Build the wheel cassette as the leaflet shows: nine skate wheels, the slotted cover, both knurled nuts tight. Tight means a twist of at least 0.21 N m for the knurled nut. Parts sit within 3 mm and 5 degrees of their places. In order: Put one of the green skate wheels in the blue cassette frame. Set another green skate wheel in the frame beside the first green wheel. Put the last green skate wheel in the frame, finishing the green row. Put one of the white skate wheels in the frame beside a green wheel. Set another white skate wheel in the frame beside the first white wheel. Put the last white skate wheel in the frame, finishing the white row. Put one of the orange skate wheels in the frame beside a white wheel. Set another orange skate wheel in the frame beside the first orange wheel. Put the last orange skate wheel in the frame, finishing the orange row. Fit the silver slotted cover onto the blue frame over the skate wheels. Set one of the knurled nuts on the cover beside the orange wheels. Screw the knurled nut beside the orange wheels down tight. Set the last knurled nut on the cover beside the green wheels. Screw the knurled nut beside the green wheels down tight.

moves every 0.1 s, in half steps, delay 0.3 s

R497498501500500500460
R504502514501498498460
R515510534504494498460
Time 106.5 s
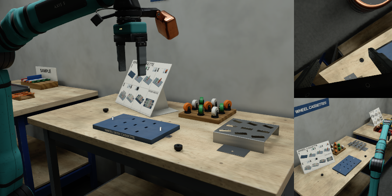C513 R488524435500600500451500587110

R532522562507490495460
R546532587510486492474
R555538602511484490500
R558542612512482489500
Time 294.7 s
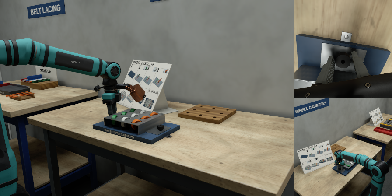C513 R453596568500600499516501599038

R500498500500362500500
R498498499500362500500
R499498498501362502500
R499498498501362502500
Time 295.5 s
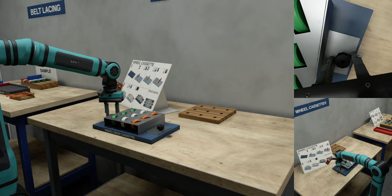C513 R453596568500600500400500508038

R498498499499362502500
R499498499499362501500
R499498498500362500500
R499498498500368500500
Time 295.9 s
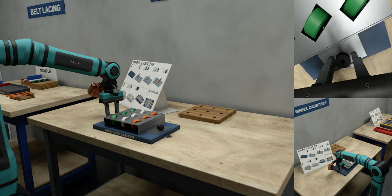C513 R453596568501600500427500432038

R500498498500382500500
R500498500498410500500
R498498500500448500500
hold
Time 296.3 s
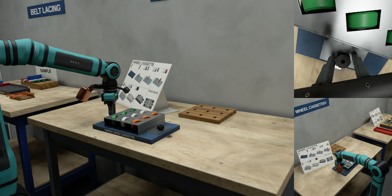C513 R453596568500600500500500400038

hold
hold
hold
R500498500500502500489
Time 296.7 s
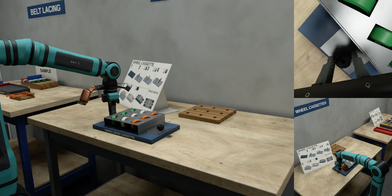C513 R453596568500600500540500408038

hold
hold
R498498499
R498498499500520500500
R498498499500564500495
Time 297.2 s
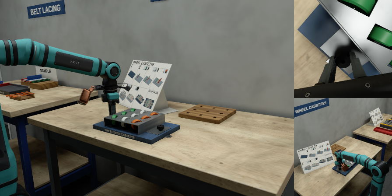C513 R453596568500600500539500408030

R498498499500606500500
R498498499500630500500
R498498500500636500500
R498498498500638500500
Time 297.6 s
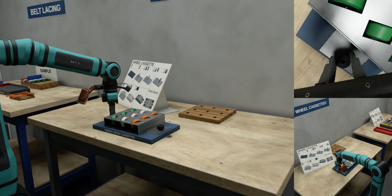C513 R453596568500600500520500402030

R499498498500638500500
R499498498502640499500
R499498498502640499500
R498498499501638498500
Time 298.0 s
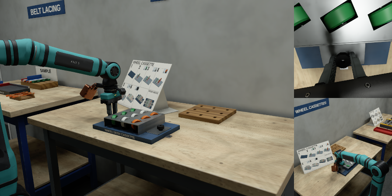C513 R453596568500600500442500418030

R498498499500638500500
R498498500500638500500
R498498498500640498500
R498498498500638498500
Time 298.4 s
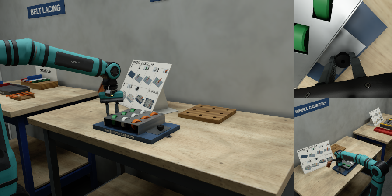C513 R453597568500600500401500487030

R499498498499638498500
R499498498500638500500
R499498499500638500500
R498498499498638499500
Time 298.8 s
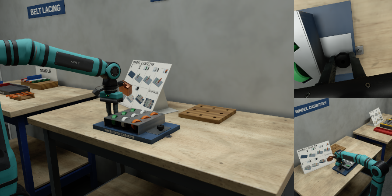C513 R453597568500600500424500565030

R498498499498638499500
R498498500498640498500
R498498498500640498500
R499498498500638500500
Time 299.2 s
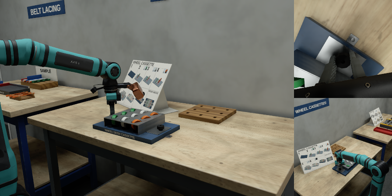C513 R453597568500600500496500600029

R499498498500638500500
R499498498498638501500
R498498499499640502500
R498498499499638502500
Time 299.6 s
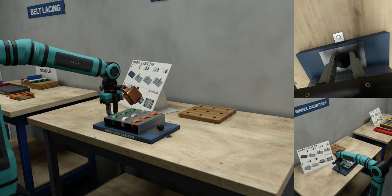C513 R453597568500600500571500571029

R498498499500632500500
R498498498500616500500
R498498498500590500500
R497498499501552502500
